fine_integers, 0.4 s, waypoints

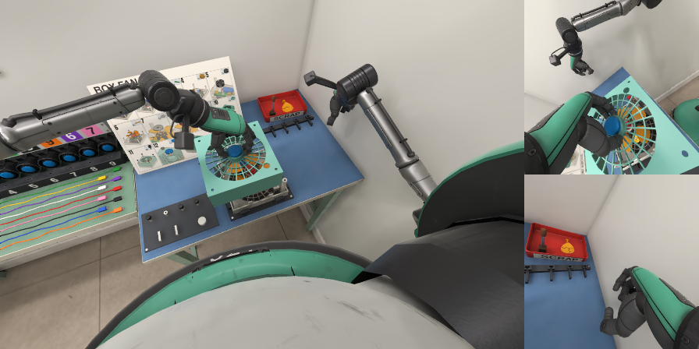R 491 -364 965, 1 0 -100, 81 -59 0, 20, tips 17 22 106, 17 72 108, 6 43 75, -10 40 66, -21 39 60. L 391 -32 1018, -1 0 -100, -8 100 0, 37, tips 15 -22 124, 24 -73 125, 5 -75 125, -10 -43 56, -22 -42 51. Base. Head -15 59. Camera 72 -18 1433, 49 -13 -86, -26 -97 0
49092,-36370,96541,27966,14291,127,2027,1650,2211,10646,1665,7155,10776,641,4322,7457,-965,4015,6605,-2094,3920,5975,39112,-3208,101828,1286,-31290,-11,3719,1523,-2164,12406,2361,-7301,12529,521,-7467,12515,-973,-4332,5563,-2192,-4167,5080,0,0,0,-2610,10245

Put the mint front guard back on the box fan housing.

49065,-36363,96553,27971,14298,138,2033,1644,2213,10638,1619,7202,10729,644,4324,7379,-974,4012,6545,-2155,3944,5905,40703,-7107,100674,1304,-31355,60,2272,1918,-6137,10811,2121,-5352,12020,532,-5294,11718,-983,-4356,5545,-2152,-4152,5126,-10,13,-2,-2608,10244
